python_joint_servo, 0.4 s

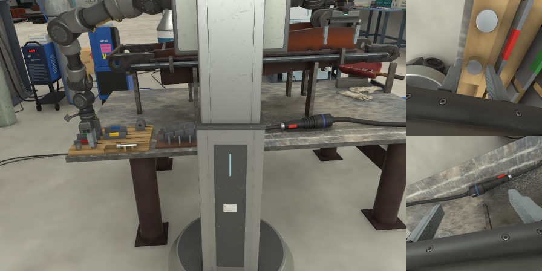R joints 141 72 -136 130 -84 13 143, 356 -461 463, 0 0 -100, 0 100 0, 110. L joints 40 74 -115 78 -16 0 15, 214 635 55, 0 0 -100, 99 14 0, 38. Torso joints 788. Base. Camera -1046 3 678, 90 8 -42, 8 -100 -4
right.servo_j([2.453, 1.259, -2.367, 2.271, -1.461, 0.222, 2.494])
right.gripper.move(0.110)
left.servo_j([0.703, 1.288, -2.002, 1.357, -0.284, -0.007, 0.262])
left.gripper.move(0.038)
torso.move(0.788)
base.move(0.000, 0.000, 0.000)

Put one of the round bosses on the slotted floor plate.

right.servo_j([2.453, 1.258, -2.366, 2.272, -1.460, 0.222, 2.495])
left.servo_j([0.677, 1.254, -2.001, 1.310, -0.263, 0.008, 0.270])
left.gripper.move(0.003)
